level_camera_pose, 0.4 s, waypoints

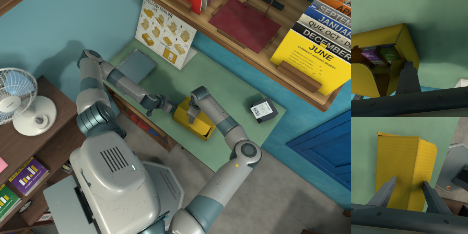R 112 1206 449, -1 100 -2, -57 -2 -82, 70. L 21 1280 548, 60 76 24, -65 29 70, 0. Base. Camera 1369, 0 94 35, 100 0 0
R528801362499600498443498418070 L505820387560576524435529570000 B500500500

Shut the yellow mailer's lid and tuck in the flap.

R528806363515597522445526421055 L505823387559577524434528570000
